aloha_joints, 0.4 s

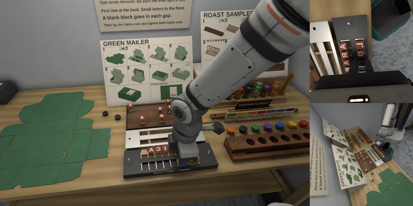R joints -1 14 137 0 29 -55, 406 7 40, 0 0 -100, -83 55 0, 18. Torso joints 419. Base. Camera 226 261 521, 60 -49 -63, -64 -77 -1
[-0.024, 0.245, 2.389, -0.009, 0.511, -0.955, 0.16, 0.419, 0.000, 0.000, 0.000]

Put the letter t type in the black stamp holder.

[-0.023, 0.244, 2.389, -0.006, 0.511, -0.958, 0.25, 0.419, 0.000, 0.000, 0.000]
